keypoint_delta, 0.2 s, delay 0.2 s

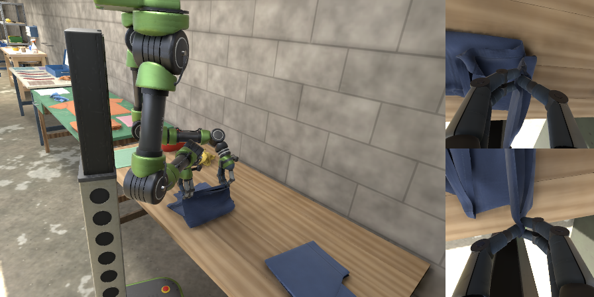R -117 700 1084, 7 99 -9, 61 -11 -78, 0, tips 0 -5 141, 12 9 145, -12 8 145. L 68 715 1227, 7 99 -8, 67 -11 -73, 0, tips 0 5 142, 12 -8 144, -12 -8 144. Base. Camera 850, 3 39 92, 100 -7 0

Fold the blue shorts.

R448527560505500496510497489t500518490i500482491m500483491 L455523554508497490508499490t500481489i500517492m500516492 B500500500
